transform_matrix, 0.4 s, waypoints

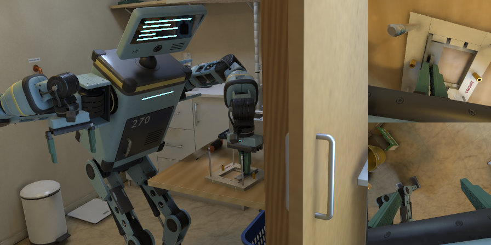R 295 -467 172, 0 0 -100, -19 -98 0, 110. L 602 -22 39, 0 0 -100, -100 -1 0, 5. Base. Camera 1327 -1033 542, -68 69 -26, 72 69 -7
right matrix: 0.982 -0.187 0.004 0.295 -0.187 -0.982 0.002 -0.467 0.004 -0.002 -1.000 0.172; gripper: 0.110
left matrix: 0.011 -1.000 0.003 0.602 -1.000 -0.011 0.002 -0.022 -0.002 -0.003 -1.000 0.039; gripper: 0.005
base: 0.000 0.000 0.000

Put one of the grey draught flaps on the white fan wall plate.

right matrix: 0.982 -0.187 0.004 0.295 -0.187 -0.982 0.002 -0.467 0.003 -0.002 -1.000 0.172
left matrix: 0.011 -1.000 0.003 0.602 -1.000 -0.011 0.003 -0.022 -0.003 -0.003 -1.000 0.031; gripper: 0.000
